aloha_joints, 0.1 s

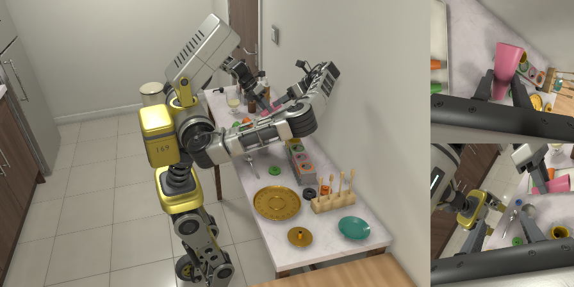R joints 112 24 -102 72 -20 94 -69, 401 -23 296, -58 49 -65, 78 57 -26, 60. L joints 117 60 -111 132 80 -53 -91, 418 130 180, 46 -38 -80, 7 -89 46, 33. Torso joints 464. Base. Camera -114 -1050 923, 19 79 -58, 95 -29 -8
[2.048, 1.039, -1.938, 2.303, 1.399, -0.920, -1.591, 0.30, 1.951, 0.411, -1.782, 1.259, -0.353, 1.643, -1.209, 0.55, 0.464, 0.000, 0.000, 0.000]

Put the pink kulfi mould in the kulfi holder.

[2.043, 1.046, -1.910, 2.332, 1.428, -0.866, -1.734, 0.27, 1.952, 0.411, -1.782, 1.259, -0.353, 1.642, -1.208, 0.55, 0.464, 0.000, 0.000, 0.000]
